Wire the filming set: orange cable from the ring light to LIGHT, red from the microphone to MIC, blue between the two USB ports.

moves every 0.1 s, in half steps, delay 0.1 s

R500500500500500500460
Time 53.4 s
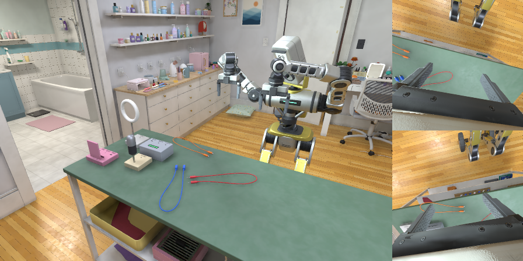C525 R545599586500600499586500449110e547560657 L592600525500600500586500449110e662558521

R498494504501504498460
R498486508502508496460
R496484522503514495462
R490488539501520489500
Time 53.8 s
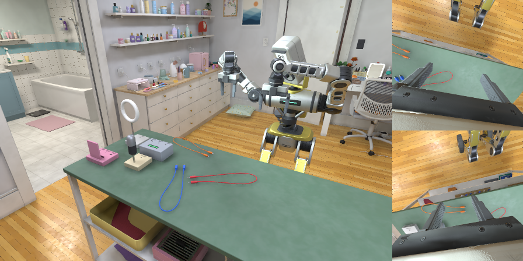C525 R544596588502600500582498443032e548560658 L592600525500600500586500449110e662558521

R484496557501526485500
R478508565500528482500e502542550
R477518562498528481500e514534554
R477526558498530481500e510542549
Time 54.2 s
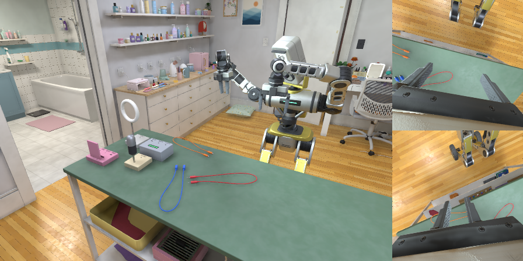C525 R541597600514599498570489430032e547567665 L592600525500600500586500449110e662558521

R476538546498530481500e501548538
R474548534501528480500e499546530
R473554518502530481500e498534519
R475560501502530483500e497522510
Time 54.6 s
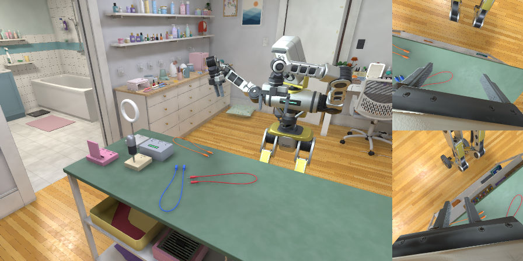C525 R535608609529595491547478415032e548579675 L592600525500600500586500449110e662558521

R475568483501530485500e491516500
R475572470501530485500e482516491
R474572458503530484500
R473572447503532484500
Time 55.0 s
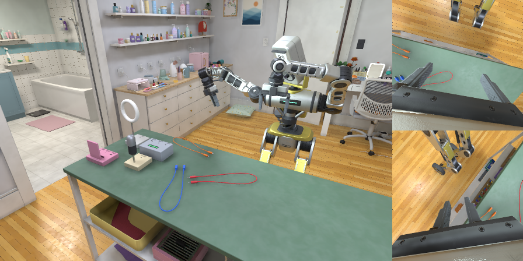C525 R530621604537592485527474407032e546582675 L592600525500600500586500449110e662558521

R475572437503532486500
R476568431503530486500
R477560424505528485500
R478554422505528485500
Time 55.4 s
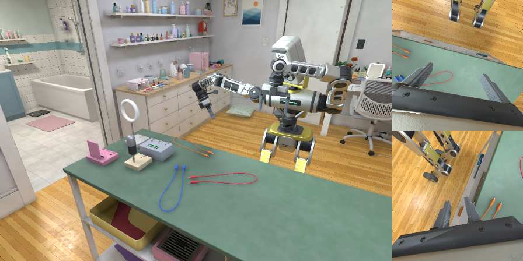C525 R524638588545586478498476403032e533597663 L592600525500600500586500449110e662558521

R478550422503530484500e462640431
R477542420504530482500e477614420
R479534414506528483500
R482530413507528481500
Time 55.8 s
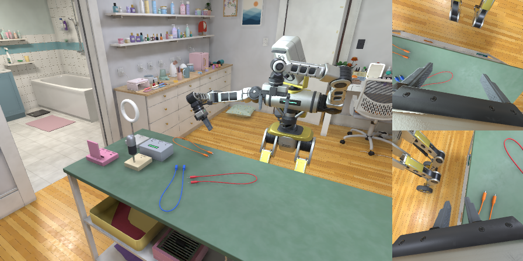C525 R519647573551581471477481405032e527619651 L592599526500600500586500449110e662558521

R481526415506528483500
R480522417506530483500
R480520422506530483500
R481518424505530485500
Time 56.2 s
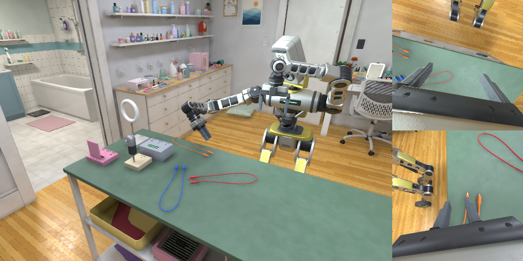C525 R515652554555575464454491411032e525630632 L592600525500600500586500449110e662558521

R484520432503530486500
R485524444501528489500
R488524461499522493500
R493524479498516495500
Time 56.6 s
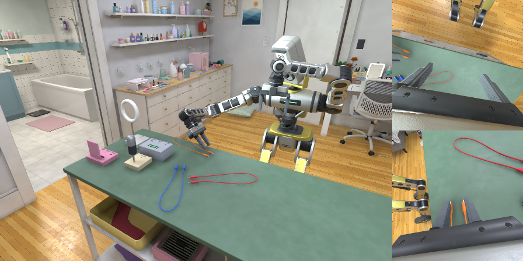C525 R512657540555570455437499423032e526633621 L592600525500600500586500449110e662558521

R497520492497510496500
hold
R498500499500502500500
hold
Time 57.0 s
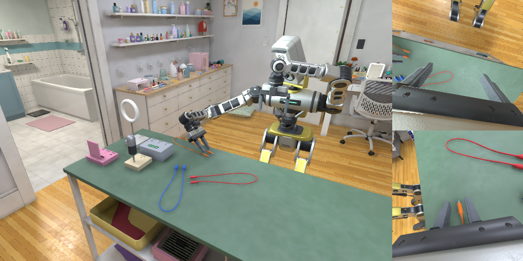C525 R511661538553569450432500427032e527635621 L592600525500600500586500449110e662558521

R500500500
R499506502500498500500
R497518505498498499500
R497526505498498499500
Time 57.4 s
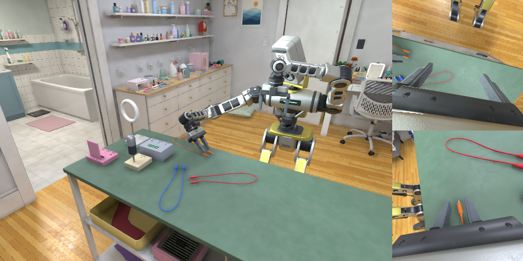C525 R511662538554568451432500426032e527635621 L592600525500600500586500449110e662558521

R498532504
R500530500
R501522498
R500512500
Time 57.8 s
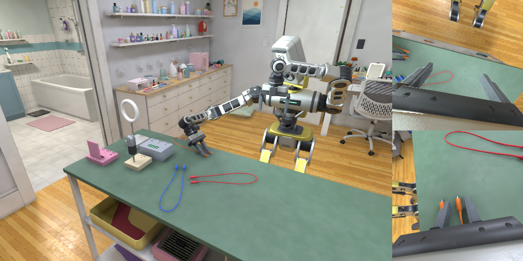C525 R511668539554568451433500426032e528637621 L592600525500600500586500449110e662558521

hold
R500500500
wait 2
R500500500500500500468
hold
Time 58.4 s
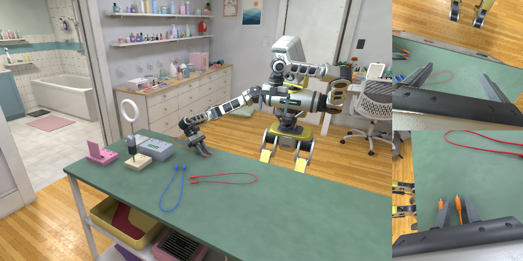C525 R511669539554568451433500426032e528637621 L592600525500600500586500449110e662558521

hold
hold
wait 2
R497484501503498504500
R495466502506494510500
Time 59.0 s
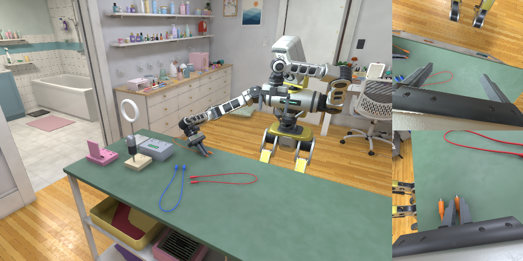C525 R511669539554568451433500426011e528637621 L592600525500600500586500449110e662558521

R488456501510492516500
R481458502512490521500
R472462502512488526500
R465468503513488528500
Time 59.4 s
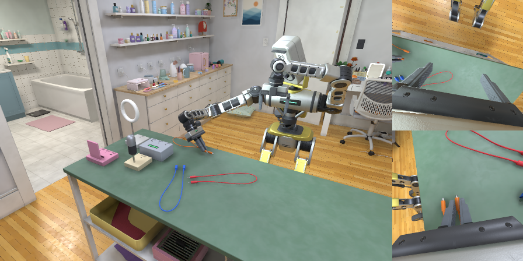C525 R508660539548577458437498422011e526632617 L592600525500600500586500449110e662558521

R462474504514488531500
R461478503514488531500
R458482504514488531500
R456482503511488532500
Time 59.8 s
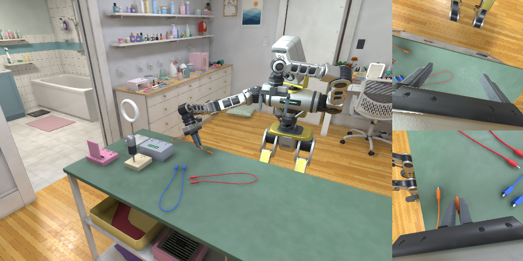C525 R500654540533590471446493416011e525624611 L592600525500600500586500449110e662558521

R456482503511488532500
R454482504513488533500
R452480503513488533500
R452478503511488532500
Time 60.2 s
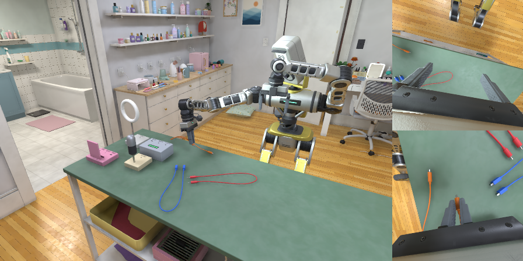C525 R489650541509598484458489410011e525616606 L592600525500600500586500449110e662558521

R451478505511486532500
R451478505512486530500
R451478505514488531500
R451480505513488533500
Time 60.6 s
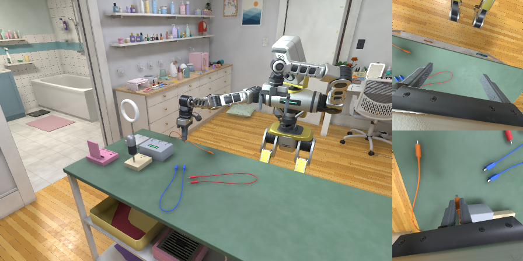C525 R478645542487599493470489405011e525611602 L592600525500600500586500449110e662558521

R451482505513488533500
R451484505511488532500
R454488504511488532500
R454490504511488532500
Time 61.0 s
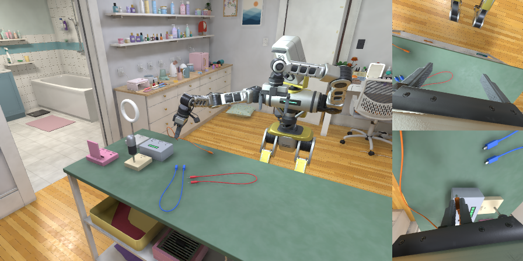C525 R469641543466594499480492402011e525609602 L592600525500600500586500449110e662558521

R455496505511488532500
R460504505511488532500
R467514504510488529500
R476522504508490524500
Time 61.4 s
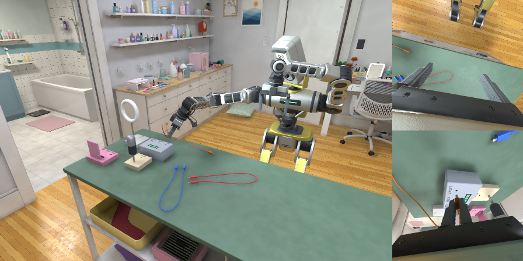C525 R458641544442581503492498400011e525611605 L592600525500600500586500449110e662558521

R486526502505492518500
R491526500501494512500
R496516500499498506500
R500506500
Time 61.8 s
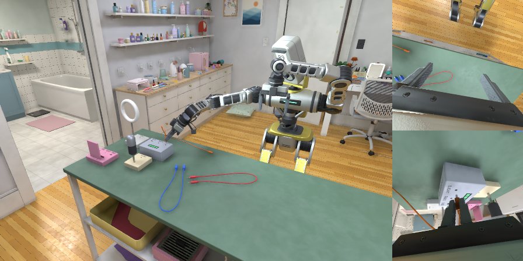C525 R455646545432573502497500400011e524614608 L592600525500600500586500449110e662558521

hold
hold
R498504499501500503500
R498508499499500506500
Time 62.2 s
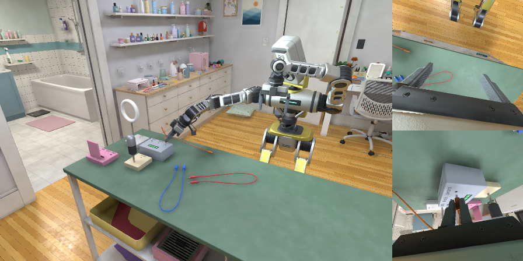C525 R455646545432573502497500400011e524615608 L592600525500600500586500449110e662558521

R498510499
R499510502
R500508500
R500508500
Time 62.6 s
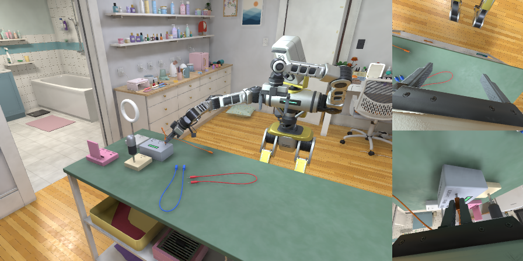C525 R455649544430571502497499400011e524616609 L592600525500600500586500449110e662558521

R500510500
R500512500
hold
R500508500
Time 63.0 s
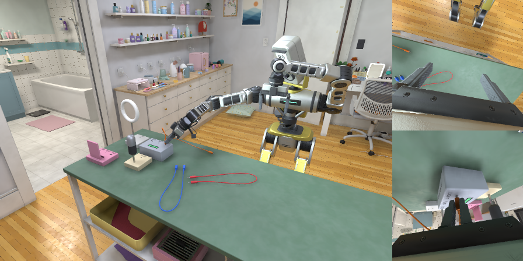C525 R454650545429571502497499400011e524616609 L592600525500600500586500449110e662558521

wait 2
R500514500
R500522500
R500526500
R500528500
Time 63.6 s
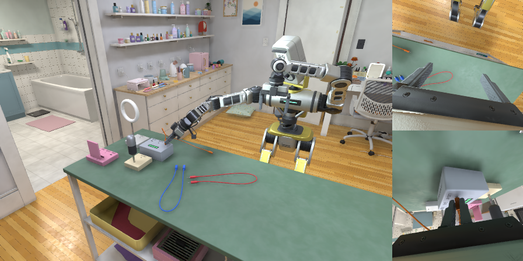C525 R455650545429570501497499400011e524617609 L592599526500600500586500449110e662558521

R500530500
R500530500
hold
R500522500
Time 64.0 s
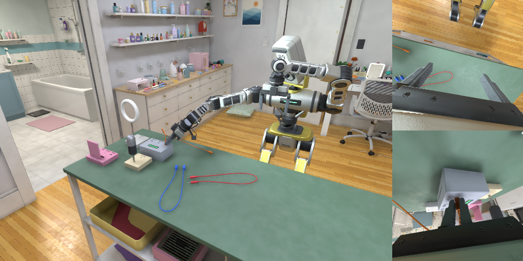C525 R454651545428570501497499400011e524617609 L592599526500600500586500449110e662558521

R500512500
R500504500
R500500500
R500498500
